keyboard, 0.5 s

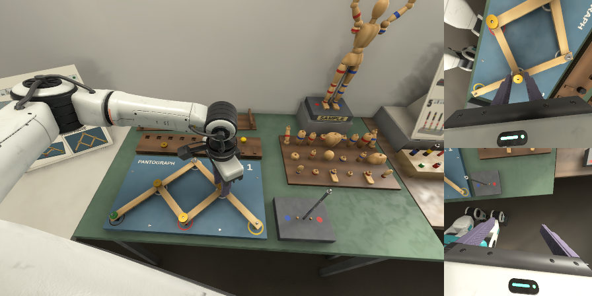R 387 264 30, 0 100 0, 96 0 -28, 128. L -1 502 274, 0 100 0, -46 0 89, 35. Base. Head 16 50. Camera 564, 0 76 65, 100 0 0

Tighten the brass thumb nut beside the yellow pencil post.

L> q59
